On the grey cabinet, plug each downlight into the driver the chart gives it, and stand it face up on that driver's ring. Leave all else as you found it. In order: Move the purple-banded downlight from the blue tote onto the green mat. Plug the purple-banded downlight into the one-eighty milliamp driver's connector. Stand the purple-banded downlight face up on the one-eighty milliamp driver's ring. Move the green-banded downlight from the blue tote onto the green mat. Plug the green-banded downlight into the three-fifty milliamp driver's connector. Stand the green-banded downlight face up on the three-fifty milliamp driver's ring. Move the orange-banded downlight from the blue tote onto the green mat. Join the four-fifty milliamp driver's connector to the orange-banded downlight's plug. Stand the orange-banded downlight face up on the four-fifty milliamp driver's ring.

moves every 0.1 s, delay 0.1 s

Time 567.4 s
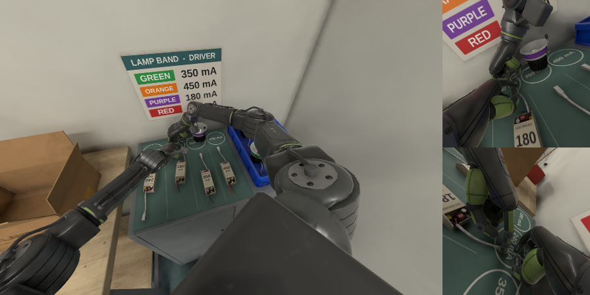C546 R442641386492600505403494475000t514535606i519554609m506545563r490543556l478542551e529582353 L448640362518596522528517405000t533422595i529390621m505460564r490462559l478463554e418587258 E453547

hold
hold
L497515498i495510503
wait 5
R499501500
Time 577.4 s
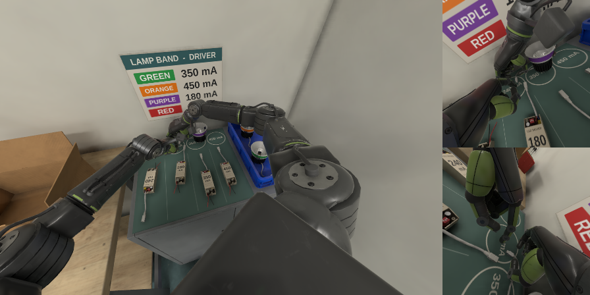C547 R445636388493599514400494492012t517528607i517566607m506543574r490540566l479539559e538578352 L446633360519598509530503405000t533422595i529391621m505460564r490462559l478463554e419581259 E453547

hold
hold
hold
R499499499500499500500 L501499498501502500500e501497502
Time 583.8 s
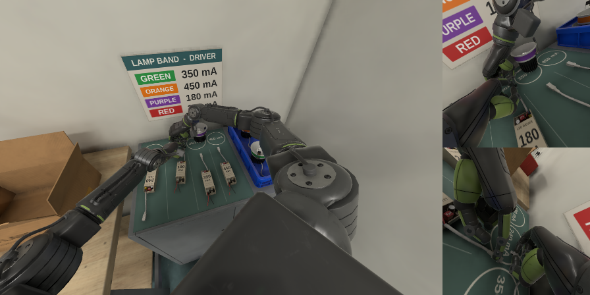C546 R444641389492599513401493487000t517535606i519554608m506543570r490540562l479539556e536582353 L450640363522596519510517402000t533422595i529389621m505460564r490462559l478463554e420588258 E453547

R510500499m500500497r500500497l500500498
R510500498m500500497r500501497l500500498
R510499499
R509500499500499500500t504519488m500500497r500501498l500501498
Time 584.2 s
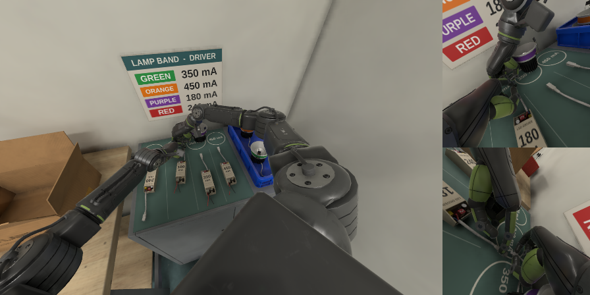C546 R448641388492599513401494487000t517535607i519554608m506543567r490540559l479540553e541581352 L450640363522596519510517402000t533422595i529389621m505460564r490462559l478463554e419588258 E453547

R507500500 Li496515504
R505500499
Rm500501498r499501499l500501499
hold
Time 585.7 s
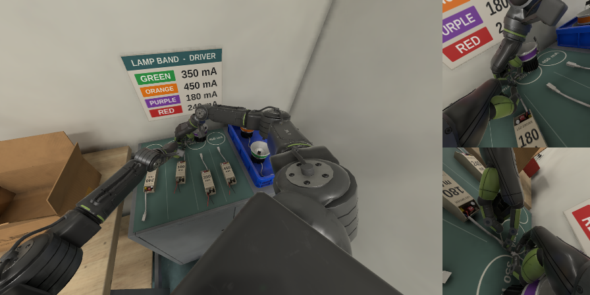C546 R451641387492599513401494486000t517535606i519554608m506545563r490542556l478541551e542581352 L450640363522596519510517402000t533422595i529389621m505460564r490462559l478463554e419588258 E453547

hold
hold
R500501501500504500500
R500501501500509500500 Li497518505
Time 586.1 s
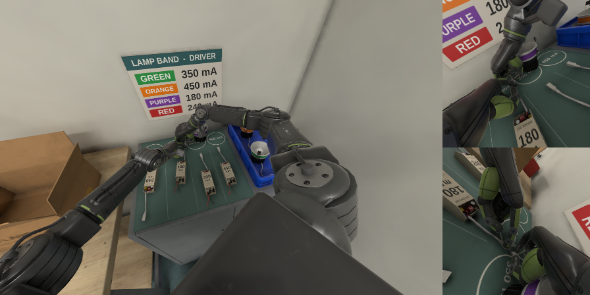C546 R451641388492599513401493486000t517535606i519554608m506545563r490542556l478541551e543581352 L450640363522596519510517402000t533422595i529389621m505460564r490462559l478463554e420588258 E453547

R500500501500511500500
R500500500500510500500
R500500500500506500500 Li496518506
R500501499
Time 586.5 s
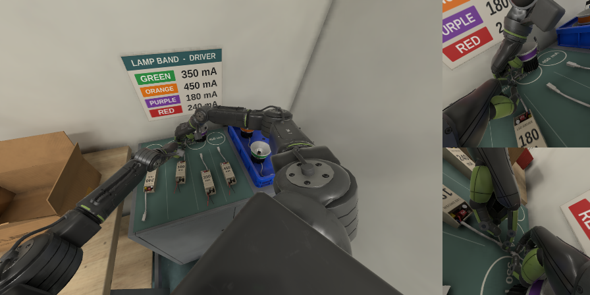C546 R451641388494599514400494500000t517535606i519554608m506545563r490542556l478541551e544580352 L450640363522596519510517402000t533422595i529390621m505460564r490462559l478463554e419588258 E453547

Li496518505
Li496516505
hold
hold
Li497516504
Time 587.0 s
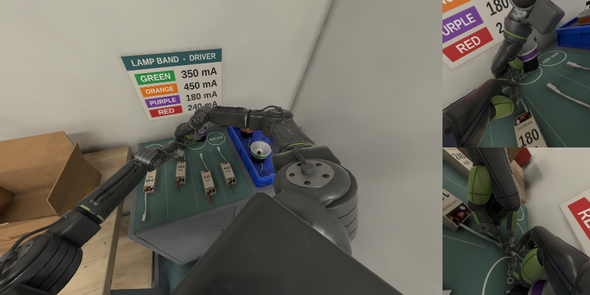C546 R451641388494599514400494501000t517535606i519554608m506545563r490542556l478541551e544580352 L450640363522596519510517402000t533422595i529390622m505460564r490462559l478463554e419588258 E453547

Li497517504
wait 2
R500500499 Li496517504
R500500498500499500500
R500500498
R500500498
hold
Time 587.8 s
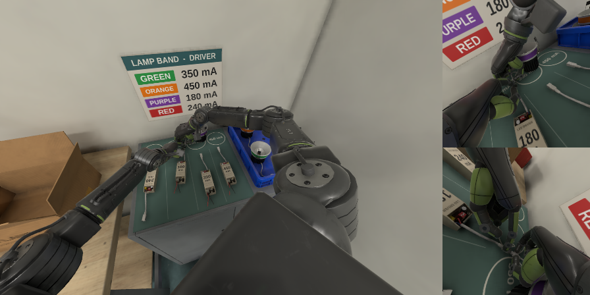C546 R451641387494599514400494500000t517535606i519554608m506545563r490542556l478541551e545580352 L450640363522596519510517402000t533422595i529390621m505460564r490462559l478463554e419588258 E453547

hold
Li496518504
hold
Rt505519489r500501500
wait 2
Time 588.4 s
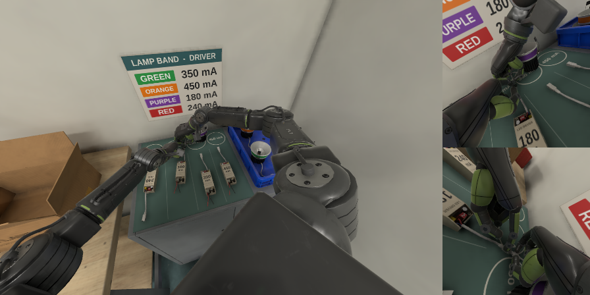C546 R451641387494599514400494500000t517535607i519554608m506545563r490543556l478541551e545580352 L450640363522596519510517402000t533422595i529390621m505460564r490462559l478463554e419588258 E453547

Li496519505
hold
R500500498
R500500497
R500500496500501500500
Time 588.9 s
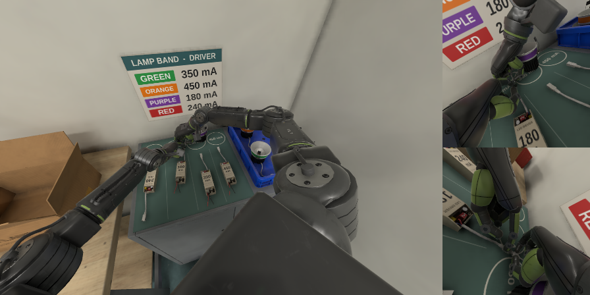C546 R451641386494599514400494500000t517535607i519554608m506545563r490543556l478542551e545580352 L450640363522596519510517402000t533422595i529390621m505460564r490462559l478463554e420588258 E453547

R500500495500502500500
hold
hold
Li496518505
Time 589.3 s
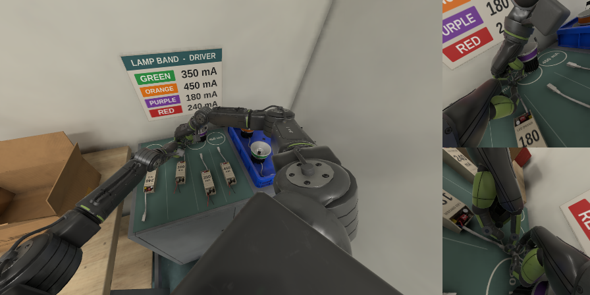C547 R451641386494599514400494502000t517535607i519555608m507545563r490543556l478542551e546580352 L450640363522596519510517402000t533422595i529391621m505460564r490462559l478463554e419588257 E453547

hold
hold
R499500501 Li496517505
R499500506
R499500507500495500500
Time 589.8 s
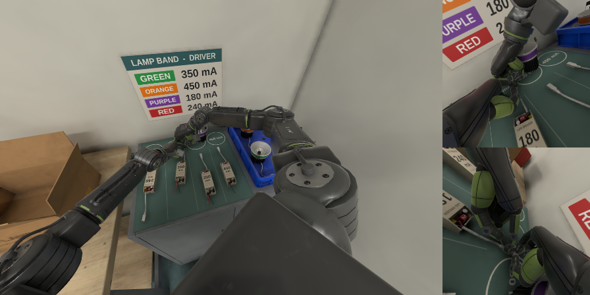C546 R451641387494599514400494502000t518535607i519555608m507545563r490543556l478542551e544580352 L450640363522596519510517402000t533422595i529390622m505460564r490462559l478463554e419588258 E453547

R499500504500491500500 Li496517505
R500500499500493500500
R500501497
hold
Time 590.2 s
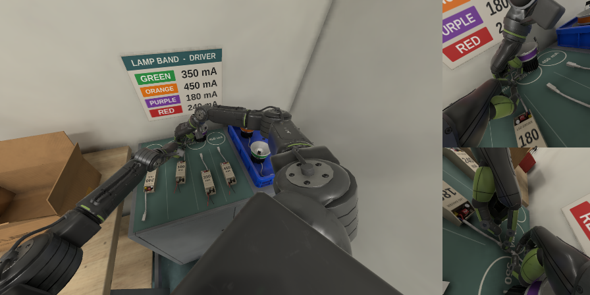C546 R451641387492599513400493493000t518535607i519554608m507545563r490543556l478542551e543581352 L450640363522596519510517402000t533422595i529390622m505460564r490462559l478463554e419588258 E453547

Li496516504
hold
hold
Li496518504
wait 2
R500500501
R500500502
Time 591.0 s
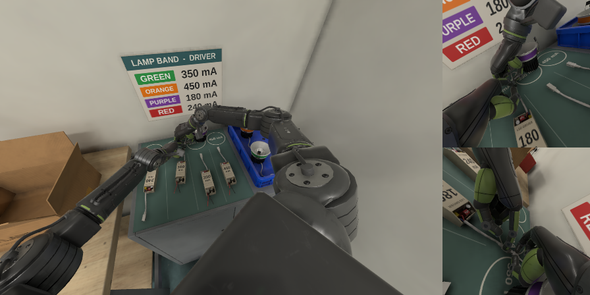C546 R450641387493599513400493493000t518535607i519554608m507545563r490543556l478542551e543581352 L450640363522596519510517402000t533422595i529390621m505460564r490462559l478463554e419588258 E453547

R501500503500496500500 L499515495
R502500502500492500500
R501500499500494500500
R500500497 Li496518505
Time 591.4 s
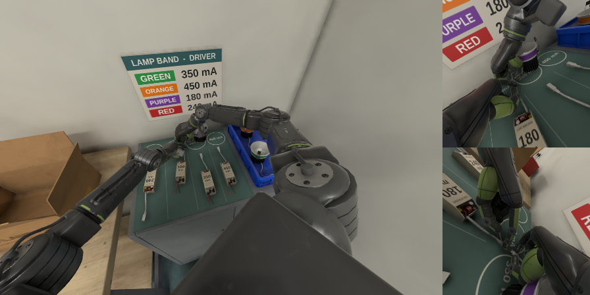C546 R451641388492599513401494485000t518535607i519554608m507545563r490543556l478542551e542582352 L450640363522596519510517402000t533422595i529390621m505460564r490462559l478463554e420588258 E453547

R500500497
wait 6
R500500499
hold
R500500498
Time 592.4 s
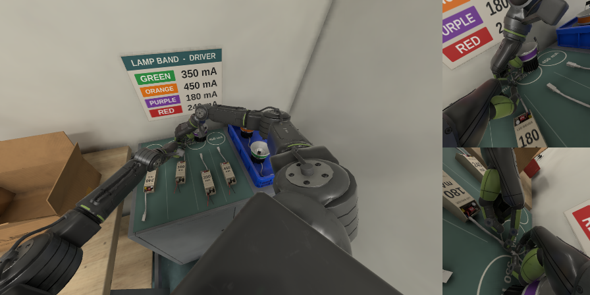C546 R451641387492599513401494485000t518535607i519554608m507545563r490543556l478542551e542581352 L450640363522596519510517402000t533422595i529390621m505460564r490462559l478463554e419588258 E453547

R500500497
R501500496500501500500 Li496519505
R501500495500502500500
hold
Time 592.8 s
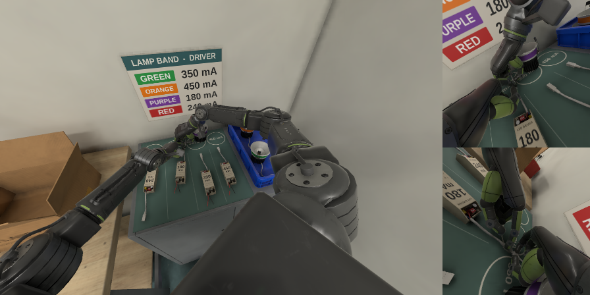C546 R451641386492599513401493486000t518535607i519554608m507545563r490543556l478542551e544581352 L450640363522596519510517402000t533422595i529390621m505460564r490462559l478463554e419588258 E453547

R500500496
hold
Li497517505
hold
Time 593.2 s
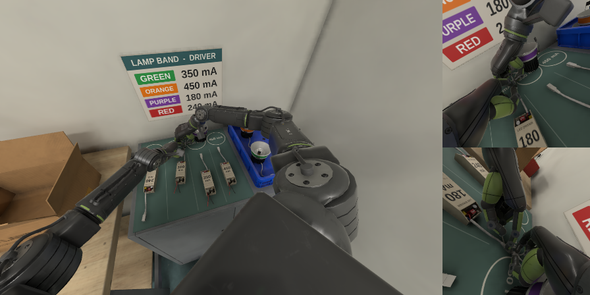C547 R451641386492599513401493487000t518535607i519554608m507545563r490543556l478542551e544581352 L450640363522596519510517402000t533422595i529391622m505460564r490462559l478463554e419588258 E453547

hold
R500501495 Li496517504
R500501492498501500500 Li496516504
R500501491497502499500
R500501491497504499500
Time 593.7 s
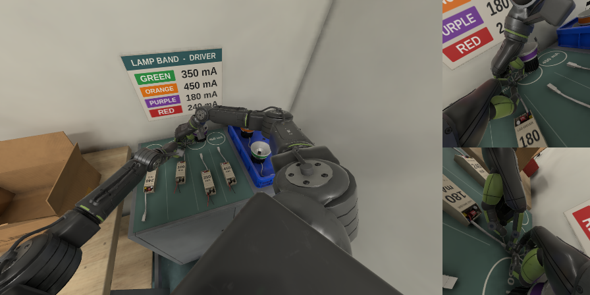C547 R451641384492599511401494489000t517535607i519555609m507545563r490543556l478542551e544581351 L450640363522596519510517402000t533422595i529391622m505460564r490462559l478463554e419588257 E453547

R500501491498503500500
R500501493498500500500
R500501492499497500500
R499501492499496500500 Li496515504
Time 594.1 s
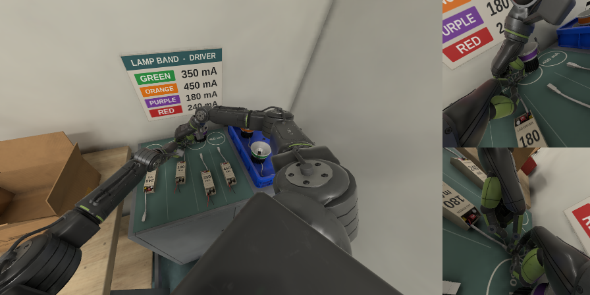C547 R451641383492599510401493491000t517535607i519555609m507545563r490543556l478542551e545581351 L450640363522596519510517402000t533422595i529391622m505460564r490462559l478463554e419588257 E453547

hold
R500501492499500499500 L500515494i495514503
R500501492499502499500
hold
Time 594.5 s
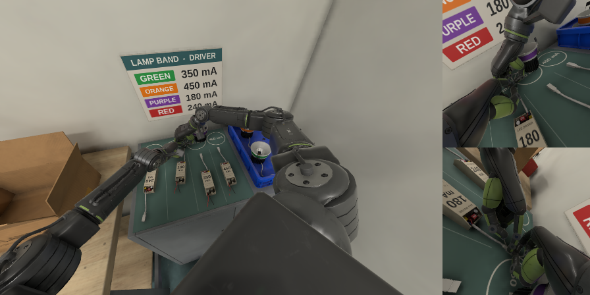C547 R451641383493599509401493491000t516536607i519555609m507545563r490543556l478542551e545581351 L450640362522596519510517402000t533422595i528391621m505460564r490462559l478463554e419588257 E453547

hold
R500501492500499500500
hold
hold
